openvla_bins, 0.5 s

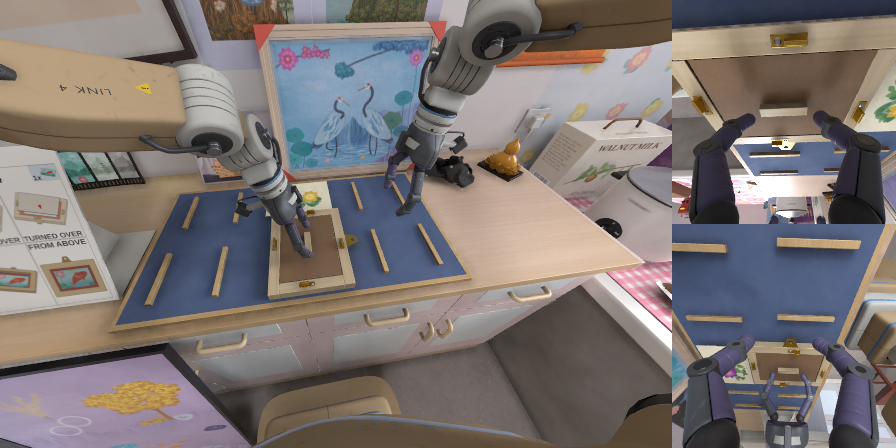R 122 -58 468, -20 67 71, 14 74 -66, 68, tips 0 -43 146, 0 42 146. L -66 29 498, 30 62 72, -14 -72 68, 68, tips 0 43 146, 0 -42 146. Base. Head -10 47. Camera 445, 0 -68 -73

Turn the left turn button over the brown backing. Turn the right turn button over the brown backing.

63 111 171 147 116 155 138 128 128 128 128 128 128 124 134 96 151 125 112 138 128 128 128 128 128 128 128 128 128 128 128
